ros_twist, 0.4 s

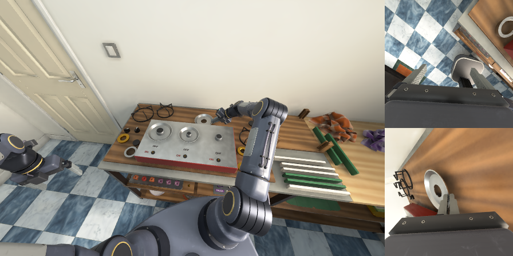R 619 -378 870, 40 52 -75, -46 -59 -66, 4. L 382 409 1028, 0 0 -100, 17 -99 0, 110. Base. Head -18 49. Camera 47 -25 1545, 62 -21 -75, -32 -95 0

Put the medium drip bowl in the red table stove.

right_twist: {linear: {x: -0.047, y: -0.004, z: 0.168}, angular: {x: 0.01, y: -0.01, z: 0.05}}
right_gripper: {position: 0.000}
left_twist: {linear: {x: 0.000, y: 0.000, z: 0.000}, angular: {x: 0.00, y: 0.00, z: 0.00}}
left_gripper: {position: 0.110}
cmd_vel: {linear: {x: 0.000, y: 0.000}, angular: {z: 0.000}}
head: {pan: 0.00, tilt: 0.00}
